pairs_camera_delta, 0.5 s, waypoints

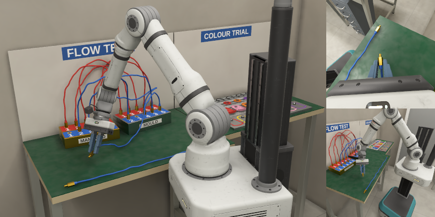R -272 163 1463, -21 97 -13, -91 -15 40, 14. Base. Camera 1532, -2 -94 -35

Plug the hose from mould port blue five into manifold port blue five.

position x=-36 y=-63 z=+62 rotation rx=+28.7 ry=-6.0 rz=-20.6 grip=-14 | base forward=+0 left=+0 turn_left=+0.0
